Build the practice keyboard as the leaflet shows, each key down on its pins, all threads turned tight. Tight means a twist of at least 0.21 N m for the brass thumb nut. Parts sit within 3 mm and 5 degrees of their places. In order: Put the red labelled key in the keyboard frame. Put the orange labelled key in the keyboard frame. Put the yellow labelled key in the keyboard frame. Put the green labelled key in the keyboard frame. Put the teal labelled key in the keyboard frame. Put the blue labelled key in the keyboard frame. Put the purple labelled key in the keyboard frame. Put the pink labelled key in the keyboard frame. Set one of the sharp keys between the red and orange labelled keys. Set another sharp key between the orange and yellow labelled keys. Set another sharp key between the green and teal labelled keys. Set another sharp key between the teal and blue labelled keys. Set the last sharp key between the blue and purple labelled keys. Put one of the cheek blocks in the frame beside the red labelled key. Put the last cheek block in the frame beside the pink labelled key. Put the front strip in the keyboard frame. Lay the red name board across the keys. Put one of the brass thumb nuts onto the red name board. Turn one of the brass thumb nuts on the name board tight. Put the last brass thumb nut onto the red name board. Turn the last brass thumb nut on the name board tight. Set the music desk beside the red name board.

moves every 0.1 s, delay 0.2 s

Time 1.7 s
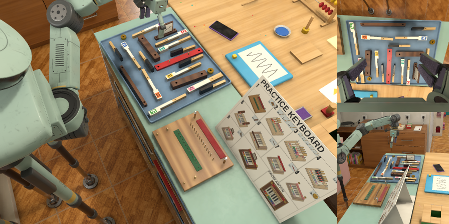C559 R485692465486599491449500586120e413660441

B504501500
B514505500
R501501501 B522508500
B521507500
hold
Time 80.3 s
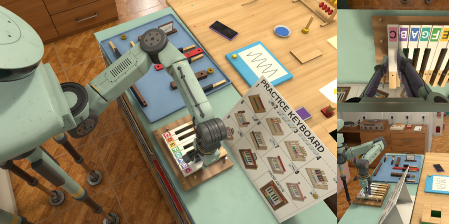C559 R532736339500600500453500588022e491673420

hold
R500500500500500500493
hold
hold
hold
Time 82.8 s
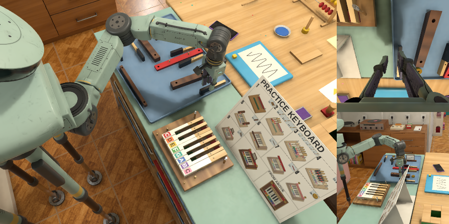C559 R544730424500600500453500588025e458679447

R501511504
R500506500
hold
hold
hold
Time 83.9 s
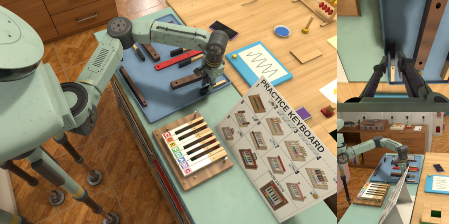C559 R545740429500600500453500588025e457685448

hold
R500500500500500500475
hold
hold
hold
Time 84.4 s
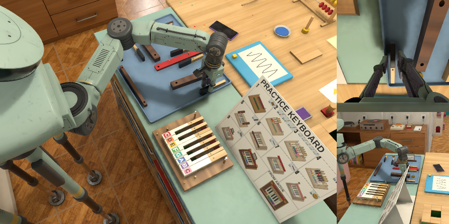C559 R545741429500600500453500588023e457686449

hold
hold
hold
hold
hold
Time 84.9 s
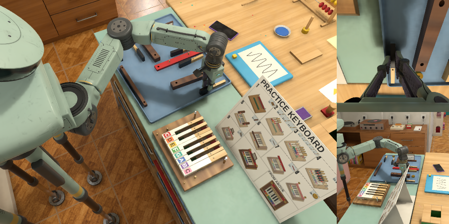C559 R545741429500600500453500588012e457686449

hold
R500494499e500494499
R499486499e500489498
R497474495e498487498
R495465490e498483497
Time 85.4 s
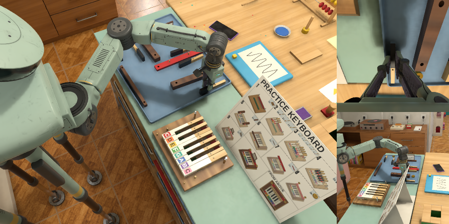C559 R545740429500600500453500588011e457685448

R489464479e496480497
R483468467e495481497
R479477457e494485498
R475486451e496489498
R473494449499501500500e496492499
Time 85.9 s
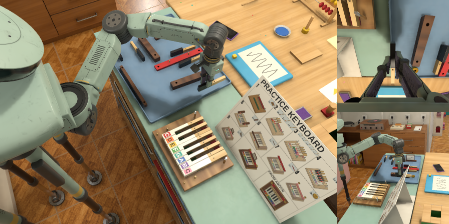C559 R540724420500600501453500588011e455676447

R473498448e499493498
R474501448e504493496
R475504449e507493495
R477507455e508495495
R481511463e509499496
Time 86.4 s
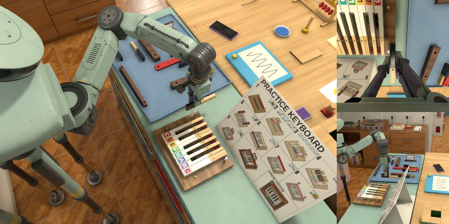C559 R526720393501600501453500588011e454670446

R487516475e508503498
R493519487e506506500
R498517494e504507501
R499512498e502506501
R500506500e500503501
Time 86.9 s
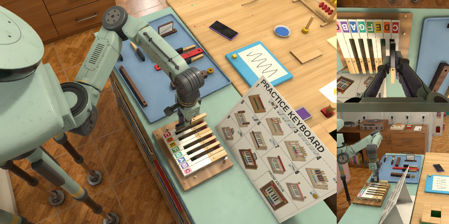C559 R517727376501600500453500588011e458670444

hold
hold
hold
R500501500
R500503500
R500504500
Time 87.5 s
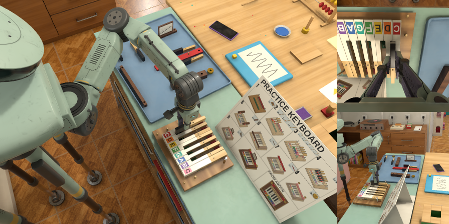C559 R517730375501600500454500589011e458671444

R500505500
R500505500
R501505500
R500505500
R500505499
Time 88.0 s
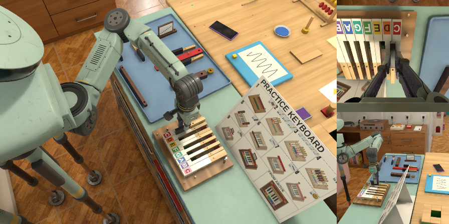C559 R517732375501600500454500589011e459672445

R500504500
R500504500
R500505500
R500505500
R500503500
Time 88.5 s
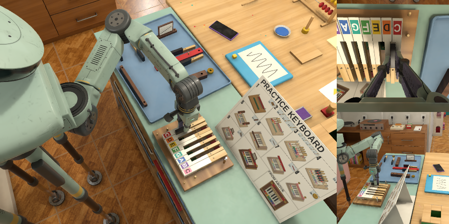C559 R517735375500600500453500589011e459673445

hold
hold
R500500500500500501510
R500500500500500501503
hold
hold
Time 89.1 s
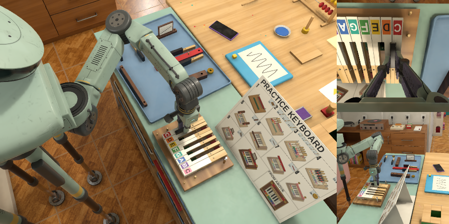C559 R517736375500600500453500589011e459674445

hold
hold
R500494500
R500488501500500500510
R500486508
R501488518e486495504
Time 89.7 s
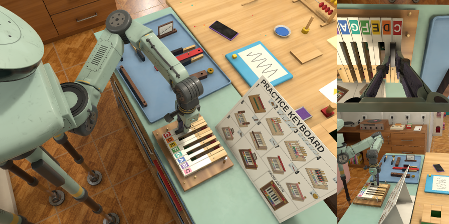C559 R517734375500600500454500589014e459674445

R502492535e476499509
R503496549
R504499557500499500500
R504500562
R503500563501499500500e471507508
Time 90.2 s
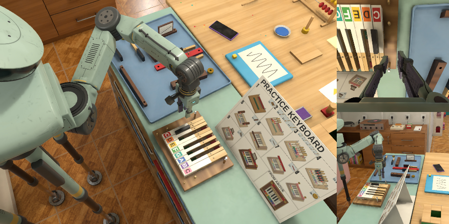C559 R518730393500600500453500588024e450674448

R503500564501499500500e474505506
R504500562501499500500e482506504
R504500563501499500500e485505503
R504501564501499500500e489504502
R504502563501498500500e494506502
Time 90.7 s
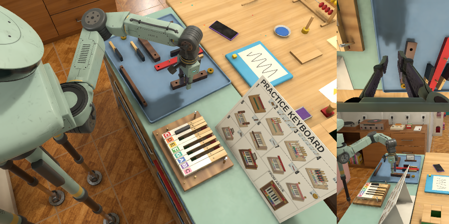C559 R520730427500600500452500588024e435679453

R504504561e498505501
R503505556
R503507547
R503510533
R502511519
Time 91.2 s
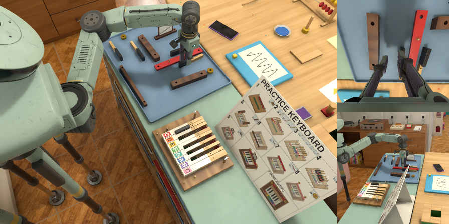C559 R522731460499600499450500587024e433682454

R502510508
R502506502
R501502500
hold
hold
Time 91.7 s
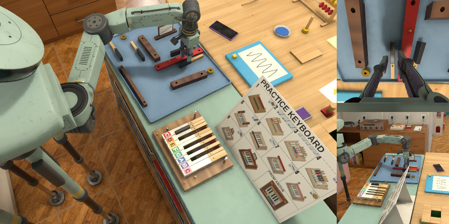C559 R523736467500600500450500587024e434686454

R500506499
R500512499500499500500
R501513500e500505501
R501510500e498500500
Re499501500
hold
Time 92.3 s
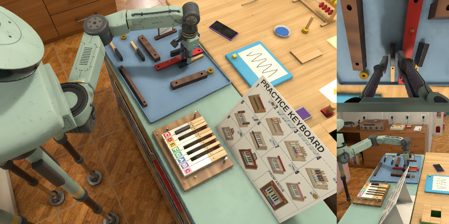C559 R523740467500600500449500586024e434687455

R500500500
R500500500500500500476
hold
hold
hold
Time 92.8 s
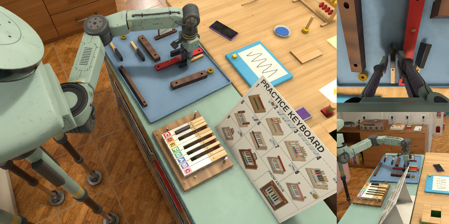C559 R523741467500600500449500586024e434688455

hold
hold
hold
hold
hold
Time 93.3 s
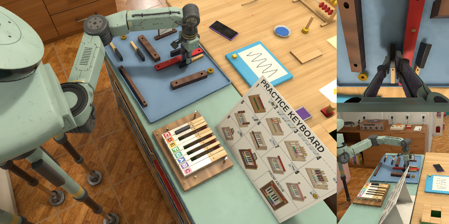C559 R523741467500600500449500586012e434688455

hold
R500493500
R500485498
R500474492
R500466483e500482497
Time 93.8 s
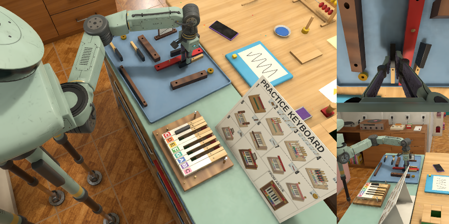C559 R523740467500600500449500586011e434687455

R499464469e499478496
R499469456500501500500e499480496
R499479447e500485496
R499487442499501500500e503490497
R498493440e507493497
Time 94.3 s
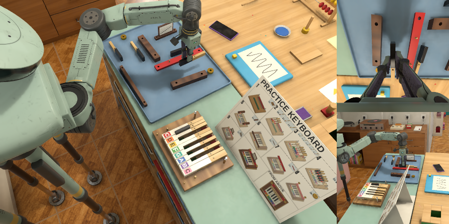C559 R523724454500600501450499586011e433678453

R499496439499501501500e511493497
R499499439499501501500e515493496
R499500438499501500500e517492495
R499501440499501500500e519492494
R499501439499502500500e525492492
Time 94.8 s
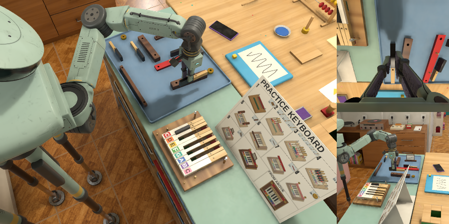C559 R522720421500600501451499587011e438673451

R499502437e530492489
R499504440499501500500e530492488
R499507443e531493486
R499510448
R499515459e531513491
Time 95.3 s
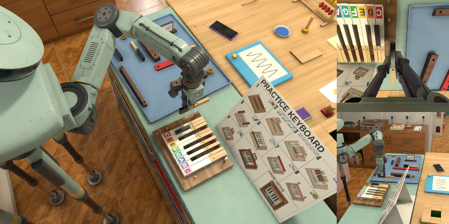C559 R521721388500600501453499588011e452668445

R500518472e525520496
R500516486e513515499
R500512495
hold
hold
